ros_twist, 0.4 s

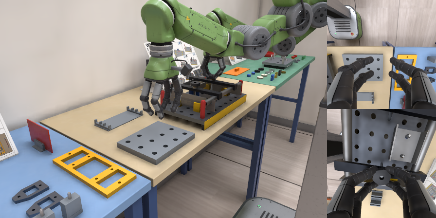R 403 30 999, 0 -1 -100, 98 18 0, 15, tips 19 -16 145, 18 16 145, -18 15 145, -18 -13 145. L 254 587 1047, 0 0 -100, 1 100 0, 36, tips 18 26 146, 18 -26 146, -18 -26 146, -18 26 146. Base. Camera -172 1105 1322, 58 -72 -38, -78 -63 -1

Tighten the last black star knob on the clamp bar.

right_twist: {linear: {x: -0.002, y: 0.000, z: 0.003}, angular: {x: 0.00, y: 0.00, z: 0.00}}
right_gripper: {position: 0.003}
right_thumb: {thumb_x: 0.001, thumb_y: -0.053, thumb_z: 0.024}
right_index: {index_x: -0.003, index_y: 0.074, index_z: 0.040}
right_middle: {middle_x: -0.003, middle_y: 0.073, middle_z: 0.038}
right_ring: {ring_x: -0.003, ring_y: -0.066, ring_z: 0.035}
left_twist: {linear: {x: -0.001, y: -0.001, z: 0.002}, angular: {x: 0.00, y: 0.00, z: 0.00}}
left_gripper: {position: 0.036}
left_thumb: {thumb_x: 0.000, thumb_y: 0.000, thumb_z: 0.000}
left_index: {index_x: 0.000, index_y: 0.000, index_z: 0.000}
left_middle: {middle_x: 0.000, middle_y: 0.000, middle_z: 0.000}
left_ring: {ring_x: 0.000, ring_y: 0.000, ring_z: 0.000}
cmd_vel: {linear: {x: 0.000, y: 0.000}, angular: {z: 0.000}}
